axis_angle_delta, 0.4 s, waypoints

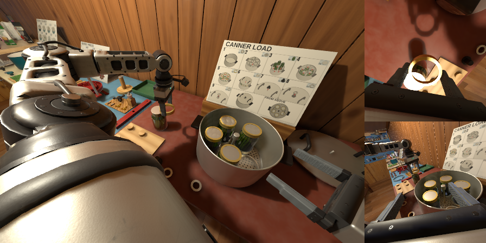R 355 -4 255, 17 97 -17, 99 -17 0, 105. L 338 448 162, 0 0 -100, -83 -56 0, 72. Base. Head 49 45. Camera 94 61 519, 47 53 -70, 75 -66 0

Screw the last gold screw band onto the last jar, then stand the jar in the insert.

right position: 0.0 0.0 0.0
left position: -1.3 4.5 -0.2; rotation: 0.00 0.00 1.00 27.0; gripper: 6.2
base: 0.0 0.0 0.0
